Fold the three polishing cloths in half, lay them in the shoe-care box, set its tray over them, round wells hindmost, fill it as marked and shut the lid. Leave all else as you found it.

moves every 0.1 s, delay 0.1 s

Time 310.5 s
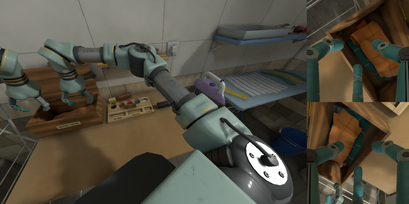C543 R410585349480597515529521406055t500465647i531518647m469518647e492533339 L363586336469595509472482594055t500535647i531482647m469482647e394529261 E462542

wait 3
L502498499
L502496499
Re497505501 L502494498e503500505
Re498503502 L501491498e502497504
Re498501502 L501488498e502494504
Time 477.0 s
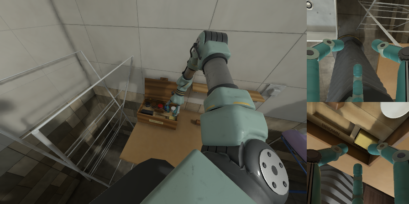C542 R536638377478595479593514466041t500471646i524514646m475514646e552522351 L395551244484597520471476593055t500535647i530482647m469482647e377517171 E462542

R507484490505515492500i502501500
R510487488506516491500t500498500i502501500m498501500
R512489486506516491500
R514491486506517491500t500498500i502501500e490481491
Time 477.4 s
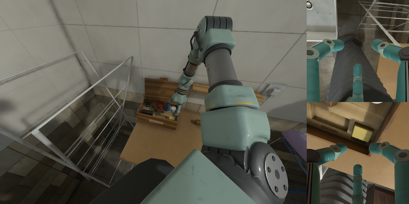C542 R539633374485598488586508450046t500469646i527515646m473515646e548513347 L395551244484597520471476593055t500535647i530482647m469482647e377517171 E462542

R515493486505517491500t500499500m499501500e495484492
R516495486505517492500t500499500m499501500e500488493
R516497487506517494500
R516499488507517496500t500499500i501500500m499501500
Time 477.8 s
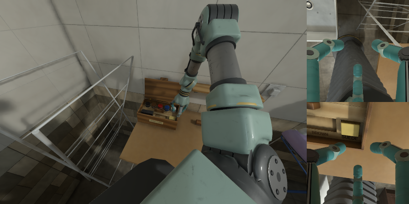C542 R545632370493600497575504434048t500468646i528516646m472516646e548508345 L395551244484597520471476593055t500535647i530482647m469482647e377517172 E462542

R517500488507518497500
R517501488507518497500t500498500i501501500m499501500
R519502487507518497500t500499500i501501500
R519502488507518498500t500499500i501501500m499500500
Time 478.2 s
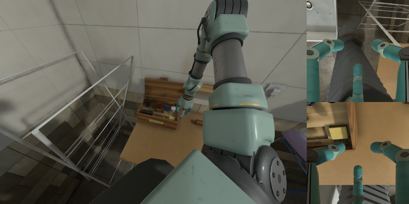C542 R551632366497600507559508419051t500466646i529517647m471517646e552506343 L395551244484597520471476593055t500535647i530482647m469482647e377517172 E462542

R520503488507518498500t500499500m499500500
R521503488507518498500i501501500m498501500e530503496
R522504489507518498500t500499500e537506495
R524504489507518498500e544509492
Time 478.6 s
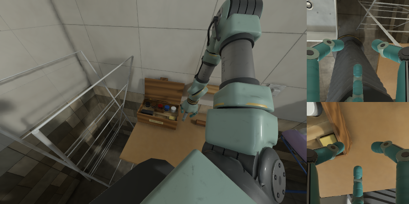C542 R557633363501599515542514410053t500465646i530517647m470517647e559506342 L395551244484597520471476593055t500535647i530482647m469482647e377517172 E462542

R525505490506518499500e548513490
R526506491506518500500e553516486
R528508493506519502500e556520483
R529511494506519503500e556524481
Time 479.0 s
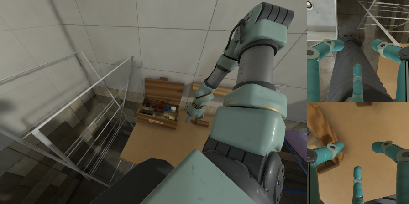C542 R567636360506597523519521404055t500465646i530518647m469518647e581511336 L395551244484597520471476593055t500535647i530482647m469482647e377517172 E462542

R531513495506518504500
R532515495505518503500
R531515496505517503500
R528514497504515502500e532523483
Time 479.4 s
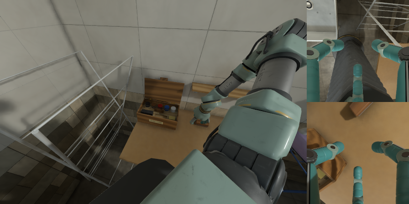C542 R576640359507596527499527404055t500465646i530518647m469518647e594518331 L395551244484597520471476593055t500535647i530482647m469482647e377517172 E462542

R522511498504512502500e525519486
R516508498503508501500
R509504498502505501500
hold
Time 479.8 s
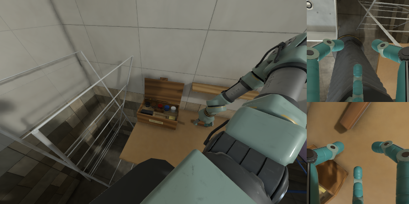C542 R584645359508595530485531406055t500465646i530518647m469518647e604525326 L395551244484597520471476593055t500535647i530482647m469482647e377517172 E462542

hold
hold
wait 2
R501498498
hold
